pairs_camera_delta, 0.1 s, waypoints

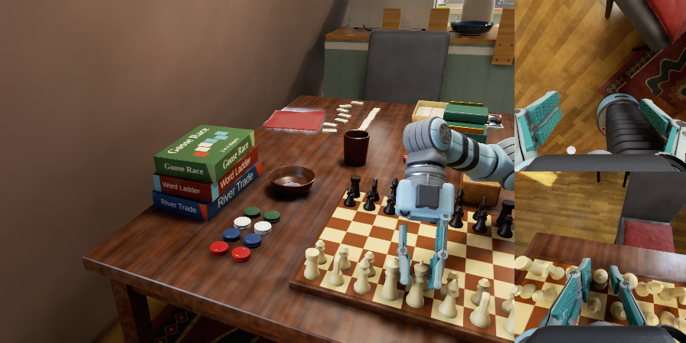R 255 162 645, -15 95 -26, -96 -8 26, 31. L 328 345 260, 4 90 43, -33 -40 85, 120. Camera 510, -3 -90 -43

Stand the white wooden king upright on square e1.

R: position x=+1 y=-25 z=-3 rotation rx=+0.2 ry=+0.3 rz=-0.2 | L: position x=+0 y=+0 z=+0
